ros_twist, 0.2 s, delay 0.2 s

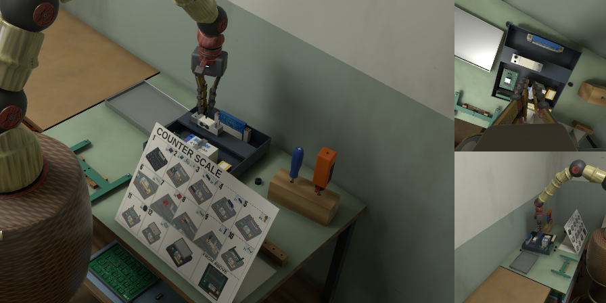R 599 -261 189, -2 -1 -100, 11 -99 1, 9. Base. Camera -845 -790 1367, 72 22 -66, 36 -93 8

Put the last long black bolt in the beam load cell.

twist: {linear: {x: 0.058, y: 0.071, z: -0.064}, angular: {x: -0.04, y: 0.01, z: -0.09}}
gripper: {position: 0.000}
cmd_vel: {linear: {x: 0.000, y: 0.000}, angular: {z: 0.00}}
